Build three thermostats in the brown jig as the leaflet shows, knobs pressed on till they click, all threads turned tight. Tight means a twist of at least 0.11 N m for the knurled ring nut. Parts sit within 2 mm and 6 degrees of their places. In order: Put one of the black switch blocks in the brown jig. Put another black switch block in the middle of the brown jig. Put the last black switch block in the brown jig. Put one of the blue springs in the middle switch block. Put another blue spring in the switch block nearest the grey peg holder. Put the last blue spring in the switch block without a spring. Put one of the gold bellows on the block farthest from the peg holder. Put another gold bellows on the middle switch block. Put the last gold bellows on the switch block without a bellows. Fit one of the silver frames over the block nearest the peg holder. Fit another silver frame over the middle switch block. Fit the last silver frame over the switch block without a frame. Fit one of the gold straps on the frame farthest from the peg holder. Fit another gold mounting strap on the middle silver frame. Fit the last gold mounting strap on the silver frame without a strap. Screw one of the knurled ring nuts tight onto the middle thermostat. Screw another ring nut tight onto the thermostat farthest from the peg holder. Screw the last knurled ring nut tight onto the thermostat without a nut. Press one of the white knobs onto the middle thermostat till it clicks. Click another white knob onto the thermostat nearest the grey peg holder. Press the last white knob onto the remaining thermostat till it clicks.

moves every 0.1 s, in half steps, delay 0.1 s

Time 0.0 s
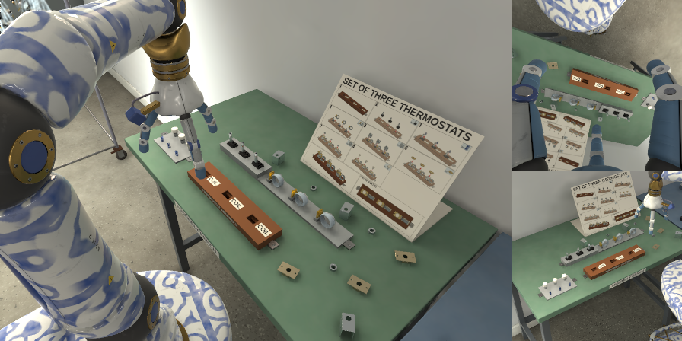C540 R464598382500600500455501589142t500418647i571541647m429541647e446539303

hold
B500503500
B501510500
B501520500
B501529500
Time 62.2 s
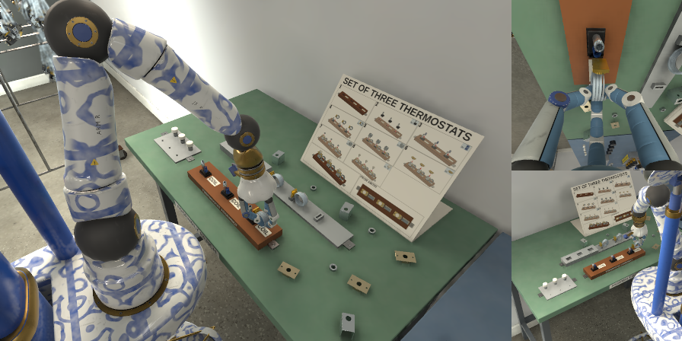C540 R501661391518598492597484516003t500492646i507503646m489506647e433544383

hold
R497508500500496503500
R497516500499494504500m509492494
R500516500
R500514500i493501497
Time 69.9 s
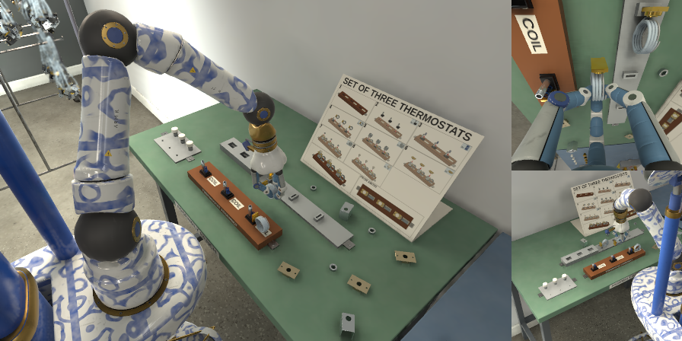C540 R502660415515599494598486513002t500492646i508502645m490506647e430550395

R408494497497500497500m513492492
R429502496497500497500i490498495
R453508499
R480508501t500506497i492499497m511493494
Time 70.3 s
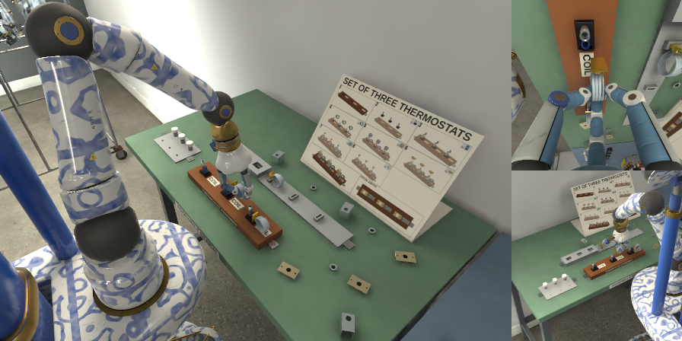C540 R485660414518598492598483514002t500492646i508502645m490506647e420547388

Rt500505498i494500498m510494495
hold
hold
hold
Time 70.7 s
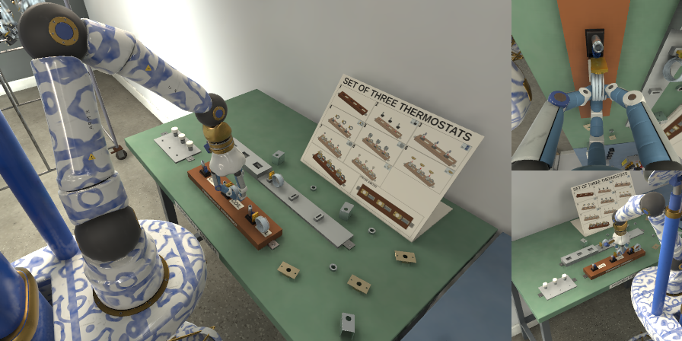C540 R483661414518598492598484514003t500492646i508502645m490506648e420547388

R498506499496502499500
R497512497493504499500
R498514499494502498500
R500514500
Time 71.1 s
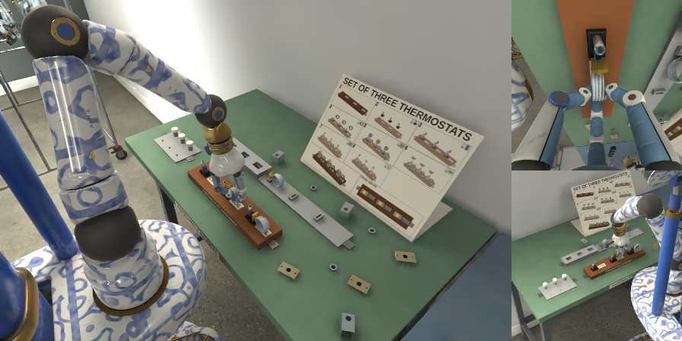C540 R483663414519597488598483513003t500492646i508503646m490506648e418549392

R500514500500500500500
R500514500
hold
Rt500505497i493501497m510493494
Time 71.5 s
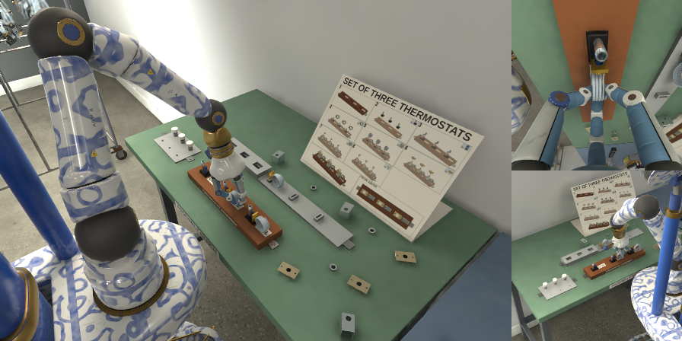C540 R483666414519597488598483513003t500492646i508503646m490506648e419550394

hold
hold
hold
Rt500502499i496500499m506496497
Rt500501500i499500500m501500500
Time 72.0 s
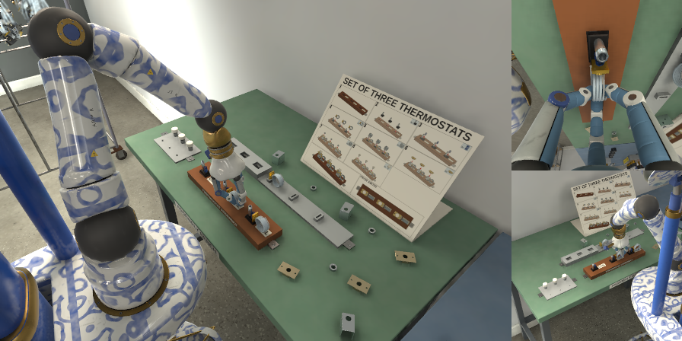C540 R483666414519597488598483513003t500492646i508503645m490506648e419550394

Rt500499500i501501500m499500500
Rt500499500i502501500m499501500
Rt500498499m498501499
Rt500497500i503501500
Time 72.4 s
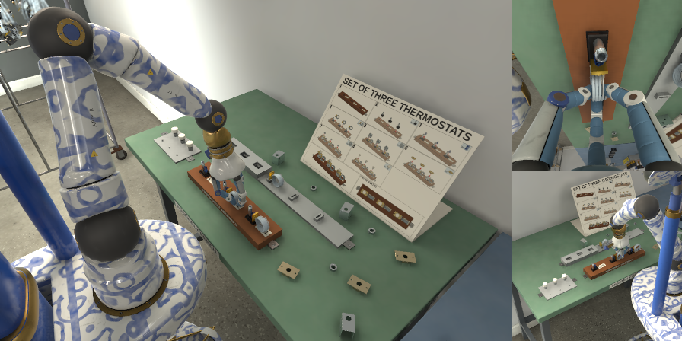C540 R483666414519597488598483513006t500491646i509504646m488507648e419550394

Rt500491500i507505500m494504499
Rt500487501i511508501m491505500
Ri509507501m493504500
hold
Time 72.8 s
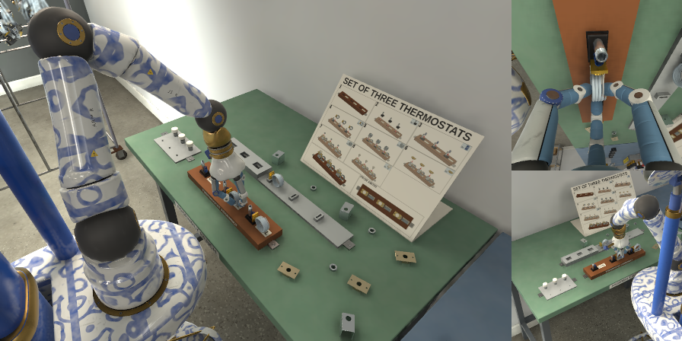C540 R483666414519597488598483513025t500480647i517509646m481511647e419550394

hold
hold
hold
hold
R500480500
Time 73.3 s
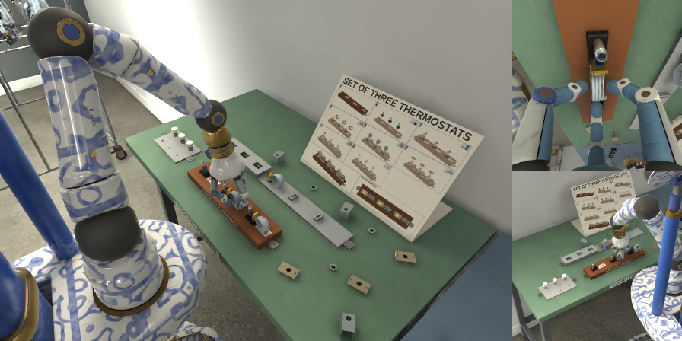C540 R483666414519597488598483513032t500476647i521512647m479512647e419550394

R502458501t500499500
R509446505e490486472
R519448514e497492485
R546466532502500501500e521508521
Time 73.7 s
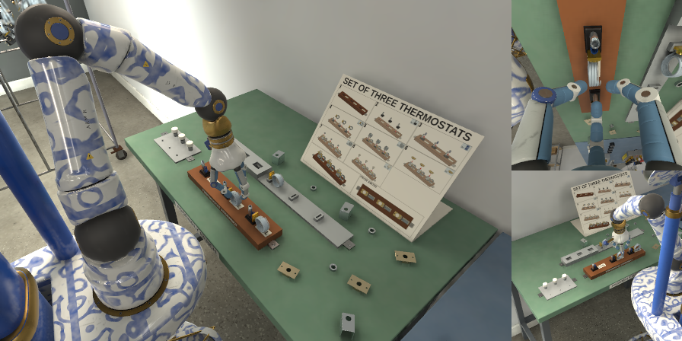C540 R485656415519598488598483513032t500476647i521512647m479512647e418547388

R571490549503498505500e542524558
R582510558503498505500
R582520558505498504500
R579522555505498504500
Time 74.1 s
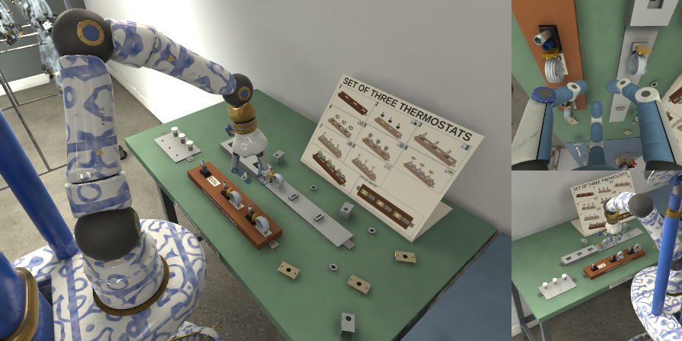C540 R501656427515598490598486513032t500476647i521512647m479512647e429554403

R575524551
R557524539504500501500
R534522525504500501500
R515512510
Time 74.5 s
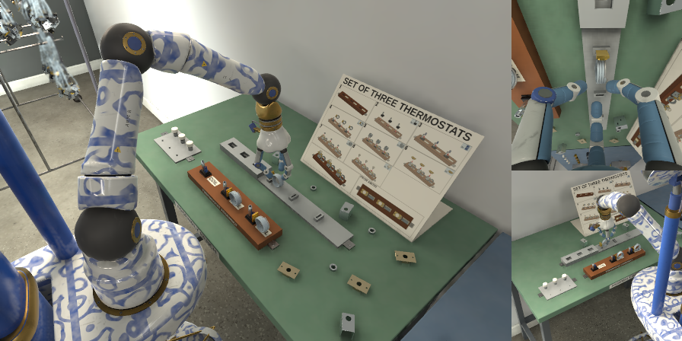C540 R513661436513599492598488513032t500476647i521512647m479512647e440562411

hold
R500500500
hold
R500502500
R500510497502500501500
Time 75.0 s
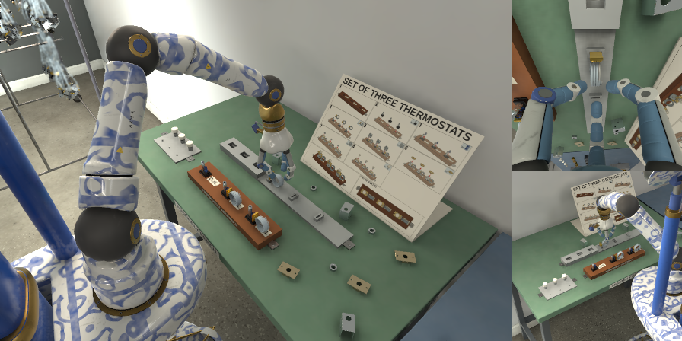C540 R514661437513599492598488514032t500476647i521512647m479512647e440563412

R500520497502502504500t500501500m502499499
R500528497t500504498i495498498m506497497
R500532497502500501500t500502500i499499500m501500500
R501526498
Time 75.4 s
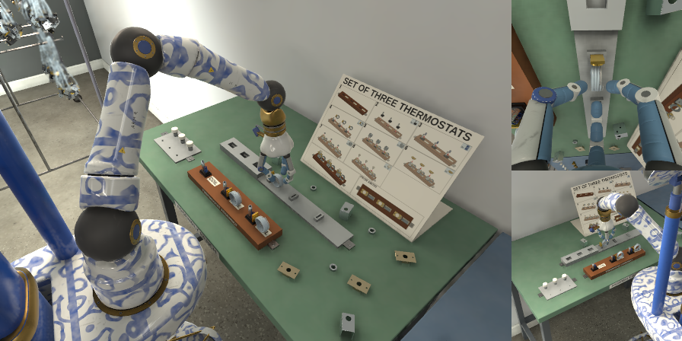C540 R514666436512599493599489513027t500478646i519511646m482510646e443565413

R500518500m498501501
R500508500e496508507
hold
hold
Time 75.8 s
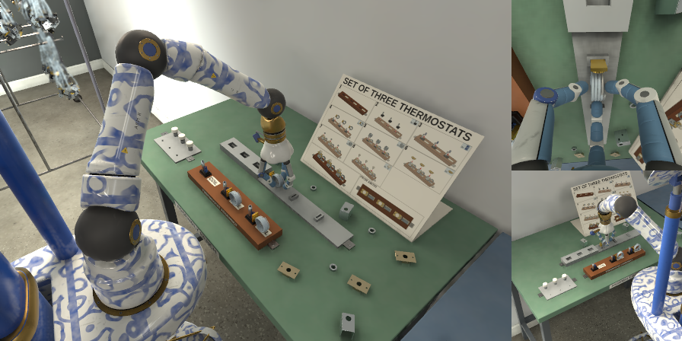C540 R514669436511599494599490513029t500478647i520511646m481511647e443566414

Rt500503500i498499500m502498500
Rt500505500i496498500m504497500
Rt500505500i496498500m504498500
Rt500505500i496498500m505498500
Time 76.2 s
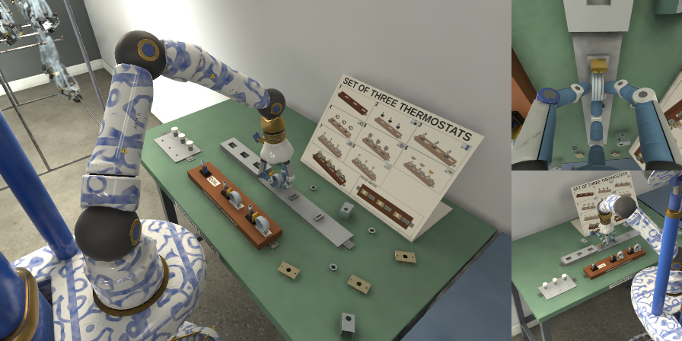C540 R514669436511599494599489513021t500482647i517509647m484509647e443566414

Rt500505500i496498500m505498500
Rt500505500i496498500m505497500
Rt500505500i496498500m505497500
Rt500505500i495498500m505497500
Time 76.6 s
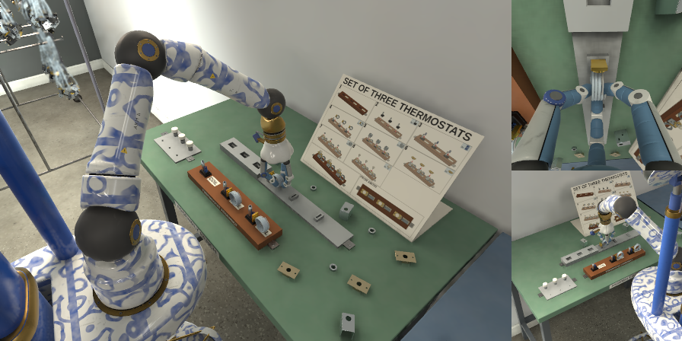C540 R514669436511599494599489513010t500488647i512507647m489507647e443566414

Rt500506500i495498500m500500499
Rt500506500i495497500
Rt500500499i495497500
Rt500503498i497498498m507495497
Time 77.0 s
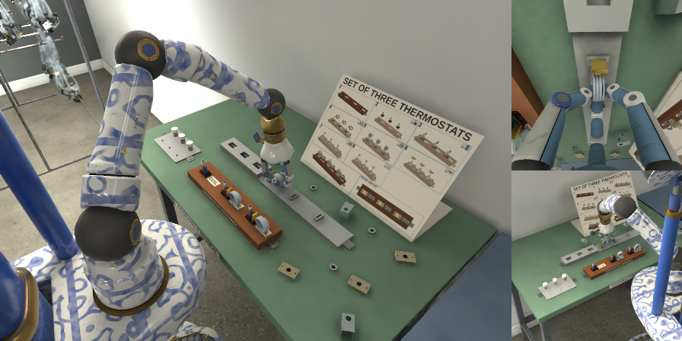C540 R514669436511599494599489513005t500492647i508505648m488508647e443566414

Rt500506496i493496495m511493496
Rt500507496m511494495
hold
hold
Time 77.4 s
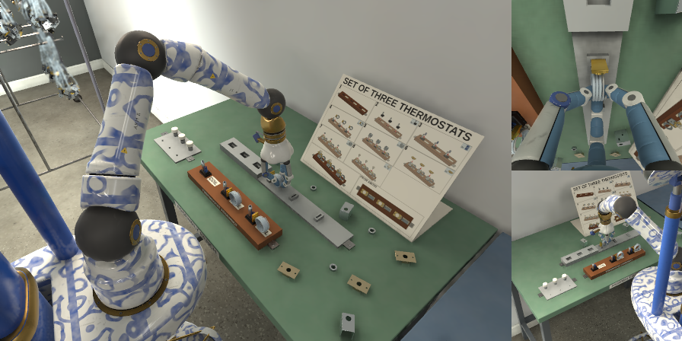C540 R514669436511599494599489513003t500493646i508503646m490506647e443566414

R497482500m509494495
R489464501
R458462503498500499500
R428470504495500496500
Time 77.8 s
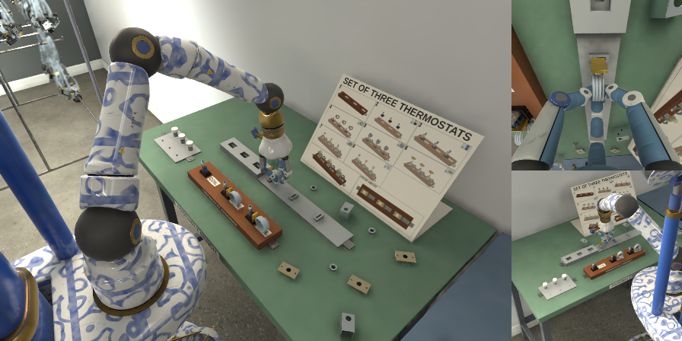C540 R510664436512599493599489513003t500493646i508503646m490506647e439562411

R405478505497500495500
R395486505497500495500t500508496i492496495m511493494
R391490506495500496500t500509496i490496494m512492493
R391492506494500495500m512491493e420486470
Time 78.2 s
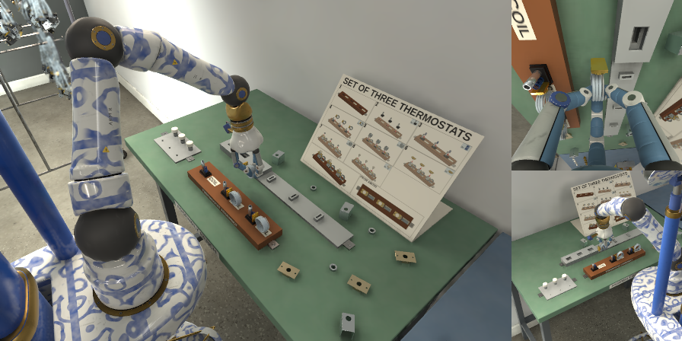C540 R488660437516598491598485514002t500493646i507503646m490506647e422556404

R394494506494500495500e421492469
R401496504495500496500e433494468
R425502504497500497500t500509495e452498479
R453508502m512491492e471502491
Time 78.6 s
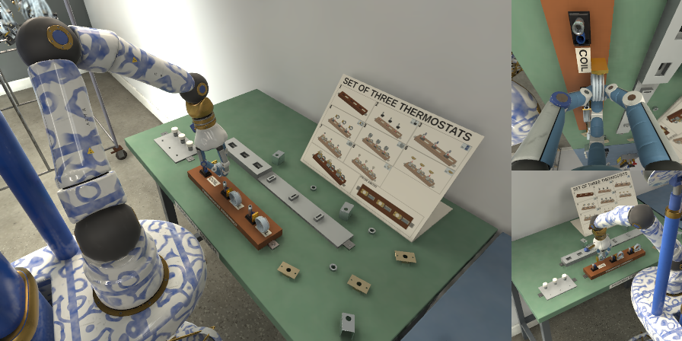C540 R468660438520597488597482514002t500493647i507503646m490506647e407555398

R477508502
hold
hold
hold
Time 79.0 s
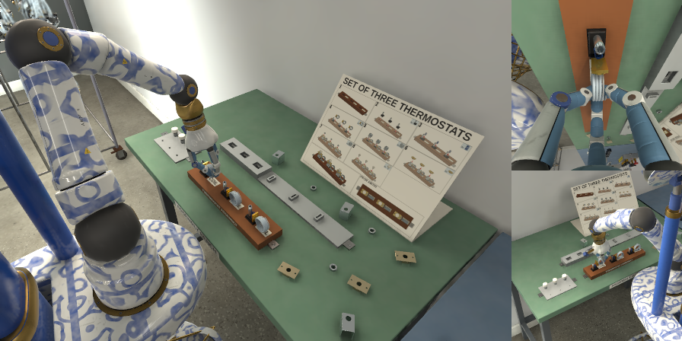C540 R465661438520597488597482514002t500493647i507503646m490506647e406555397

hold
R501508498500502503500
R501514498499502504500
R501516498
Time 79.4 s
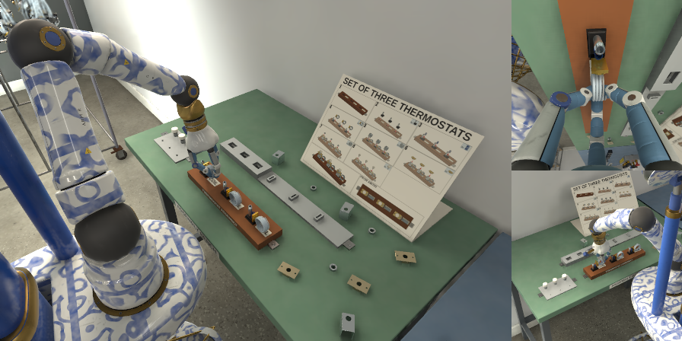C540 R465662438518598487598484513002t500493647i507503646m490506647e407556399

R500514500
R500512500
R500510500
R501506498m512490492
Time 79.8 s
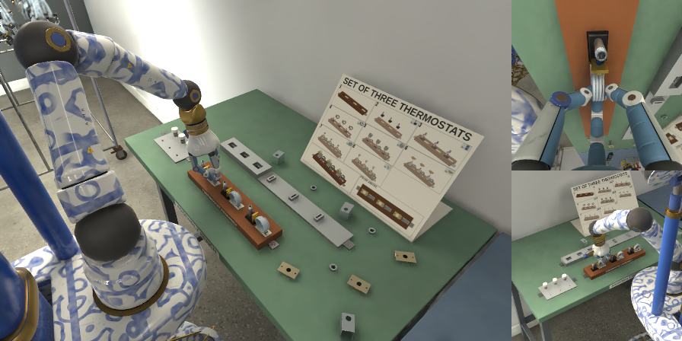C540 R465665438518598487598484514002t500493647i507503646m490506647e407557400

hold
R500500500i490497495
R500500500500502500500
hold
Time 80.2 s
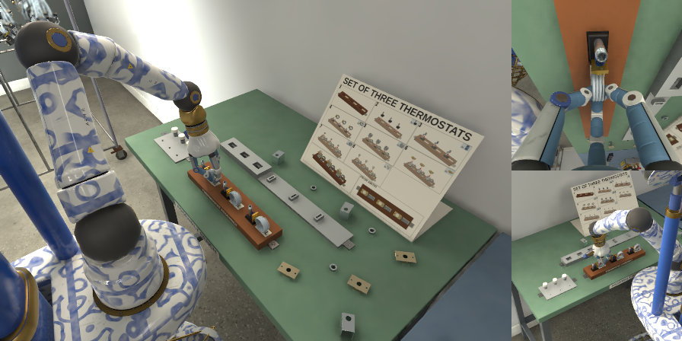C540 R465665438518598487598484513002t500493646i507503646m490506647e407557401

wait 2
Rt500508496i491497496m511491493
Rt500504498i496499498m505496497
Rt500499500i501500500m499500500
Ri501501500m499500500
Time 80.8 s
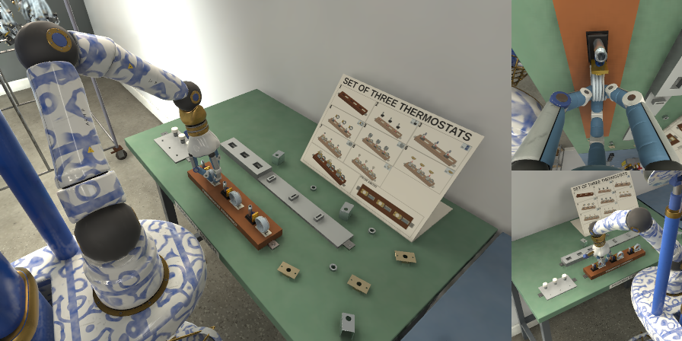C540 R465665438518598487598484513003t500492647i508503646m489507647e407557401

Rt500498500i501501500m499501500
Rt500498500i502501500m499501500
Rt500496500i503502500m497502500
Rt500489499i508505500m493504499
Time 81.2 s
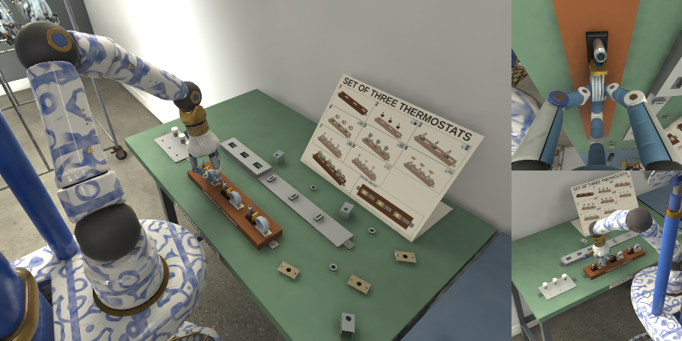C540 R465665438518598487598484513009t500489647i510505646m487508647e407557401

Rt500487500i511507501m491505500
Rm494504500
Rm497502500
hold
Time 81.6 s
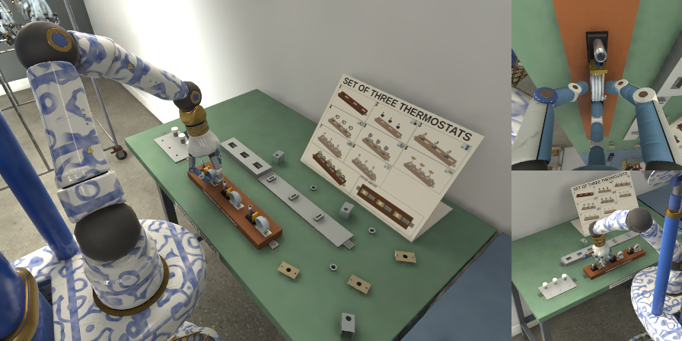C540 R465665438518598487598484513031t500477647i520511647m480512647e407557401

hold
hold
R500482500
R500460500t500498500i502502500m498501500
R507446504502496501500t500494500i505504500m495503500
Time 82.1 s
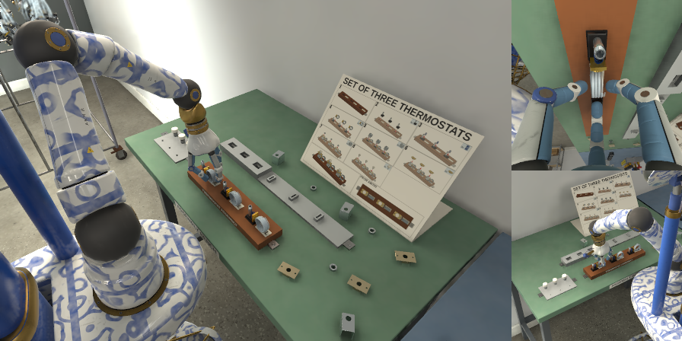C540 R465661438518598487598484513033t500476647i521512647m479512647e407555398

R519446511500492503500t500494500
R546464527499482507500
R571486543499472510500
R586504551501466511500m499500500e566524555
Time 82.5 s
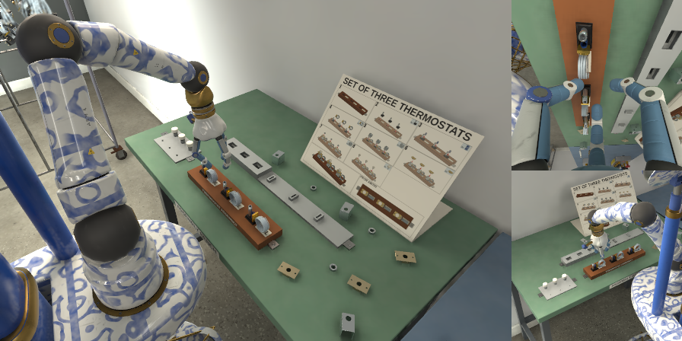C540 R474653443514598489596489526044t500470647i526515647m475515647e415554400

R587514552502464513500e569532558
R586518551504464511500
R589520550504464511500
R587520552505464510500
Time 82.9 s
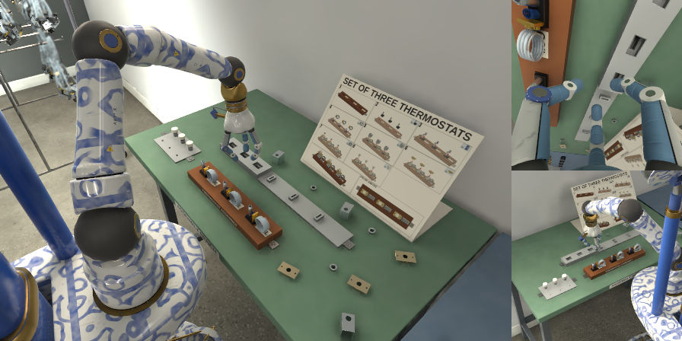C540 R493656455508599493586497550044t500470647i526515647m474515647e432562412

R584520549506466511500
R580520548508466509500
R577522546506468508500
R555522534506476505500
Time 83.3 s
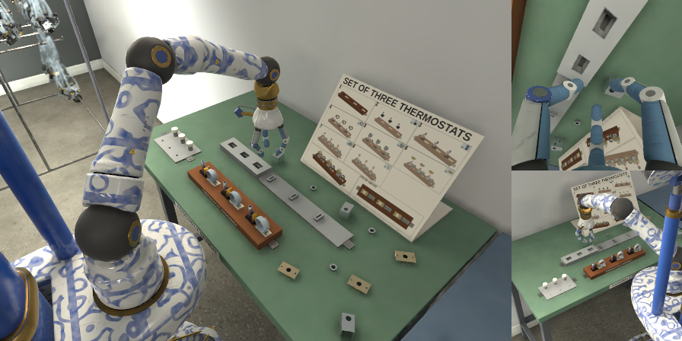C540 R510660466502600498571501570044t500470647i526515647m474515647e451573418

R534522522506486502500e534534513
R515512510504494501500
hold
hold
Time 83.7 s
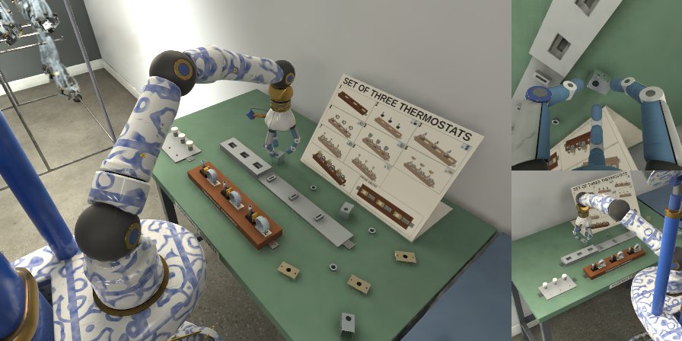C540 R515663469500600500567500574044t500470647i526515647m474515647e455578420

hold
hold
hold
R497510503500498500500
R495520506500496500500t500502500i498498500m502499500
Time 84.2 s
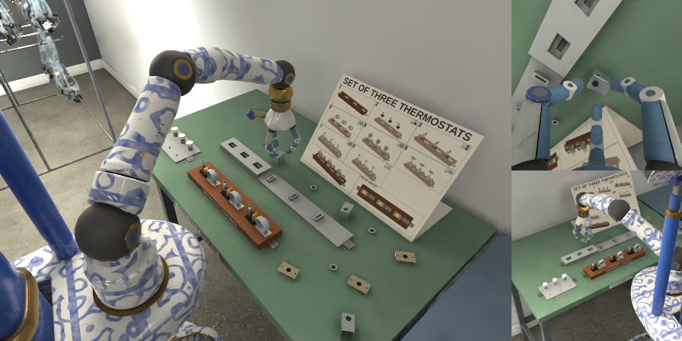C540 R515664469500600500567500575044t500470647i526515647m474515647e455578420

R496524505t500504499i495497498m505497498
R499520502t500502500i498499500m502499500
R500516500
R500514500
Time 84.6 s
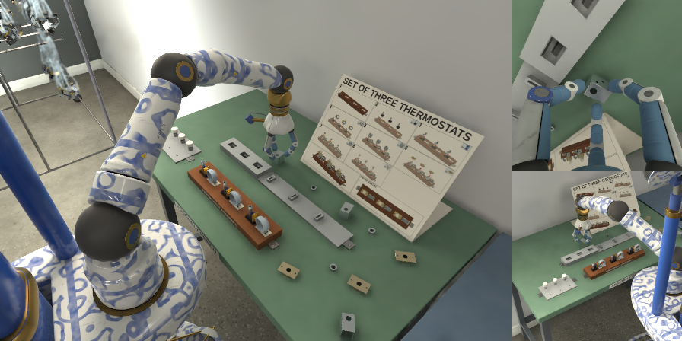C540 R514668470500600500565500576038t500473646i523514646m477513646e456580421

hold
hold
Rt500503500i497498500m503499500
R500500500t500505500i495497500m505497500
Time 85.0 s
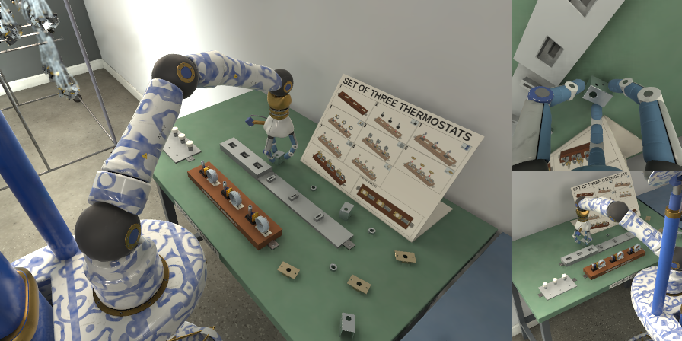C540 R514670470500600500565500576038t500473647i523514647m477514647e456580421

Rt500505500i495497500
Rt500505500i495497500m505497500
Rt500503499i496497498m503498498
Rt500506497i491495495m508495496
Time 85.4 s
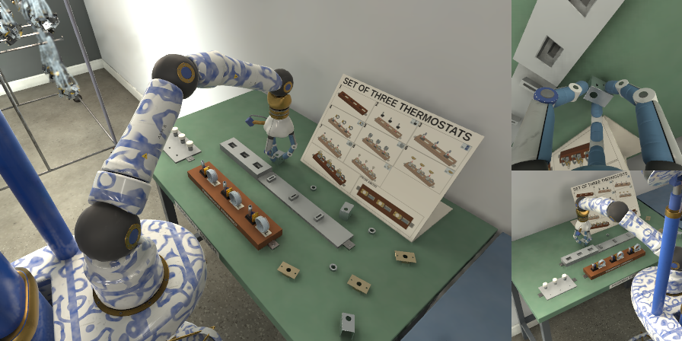C540 R514670470500600500565500576028t500478647i519511647m481511647e456580421

Rt500510495i486492492m513493493
Rm514493494
Ri488494494
Rm513493494
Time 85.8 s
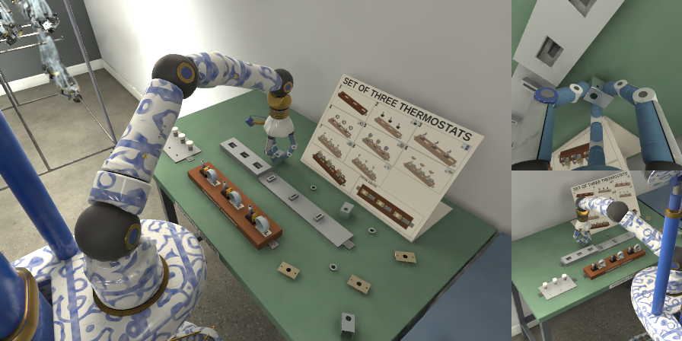C540 R514670470500600500565500576025t500480646i517509646m482510646e456580421

hold
hold
R493480496500506500500
R481460494500516500500
R456452486500538500500
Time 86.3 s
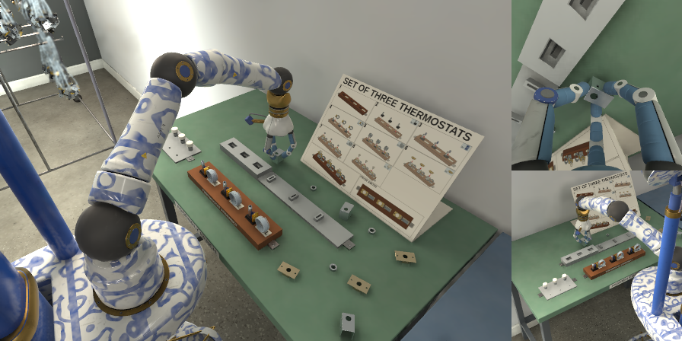C540 R512666470500600500570500572025t500480645i517509646m482510646e454577420

R435458478498558499500
R422466474498568499500
R417474473499572502500i487496495m514495494e421462484
R417480473499574502500
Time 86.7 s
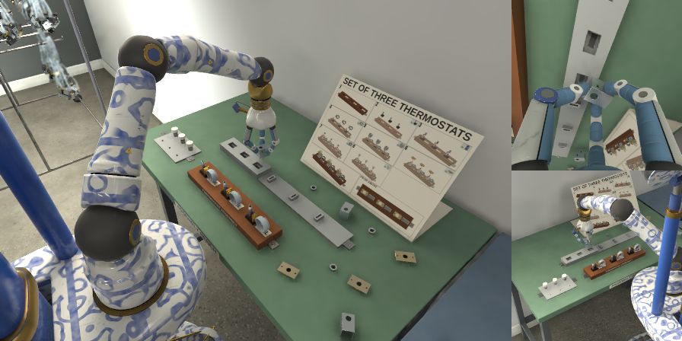C540 R497659464500600500595500532024t500480645i517510646m482510646e438567416

R417482473499574502500
R417484473500574500500
R417484473498574499500
R417482473497572500500
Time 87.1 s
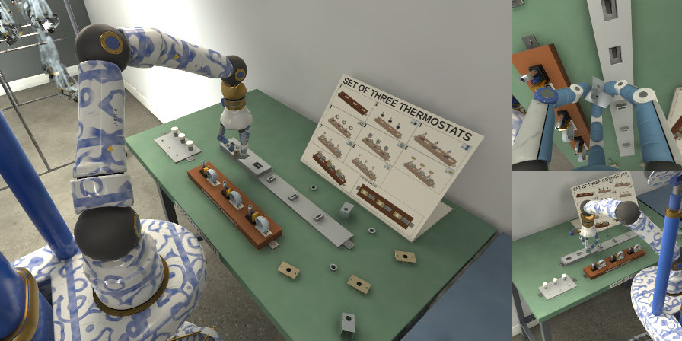C540 R479655458501600500597499477024t500481645i518510646m482510646e422560410

R417484473499572502500e428486467
R419486475500572500500
R425488477499566502500
R443496483499550502500
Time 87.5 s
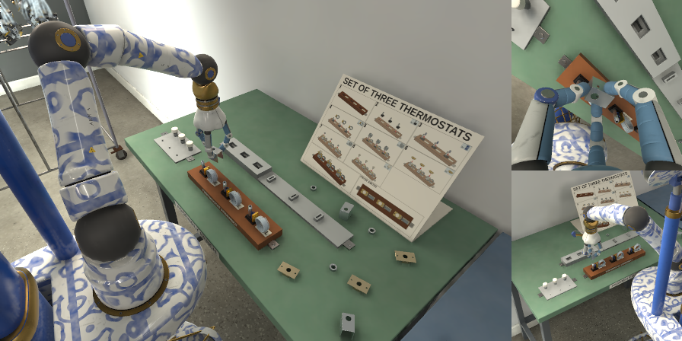C540 R461652452500600500572500431024t500481645i518510646m482510646e408557401

R467504490499532502500
R484504494500516500500
hold
R500500500
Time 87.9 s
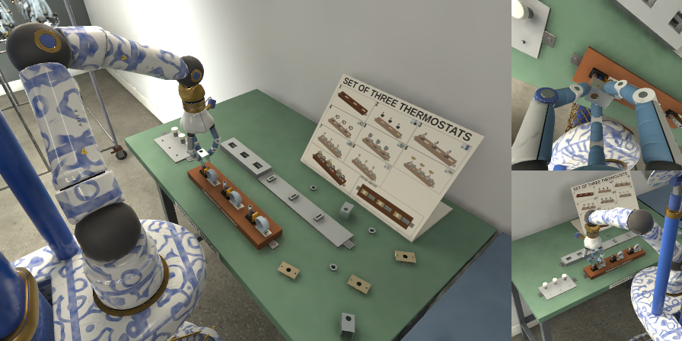C540 R456653450500600500561500421024t500481645i518510646m482510646e404557399

hold
hold
Rt500507498i486496494m514494493
R500508500497500500500
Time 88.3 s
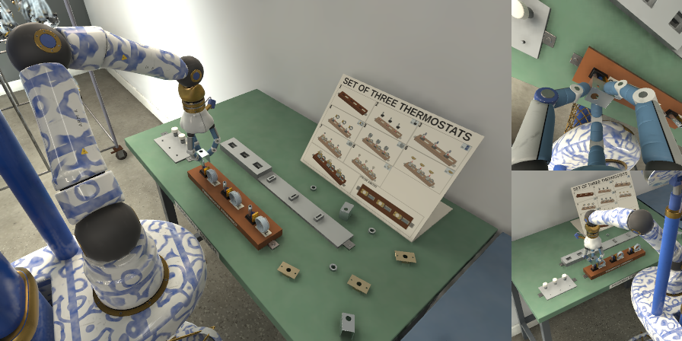C540 R456653450500600499561500421024t500481645i517510646m482510646e404557399

R500524500493500499500
R502534501493502499500
R500536500
R501528498
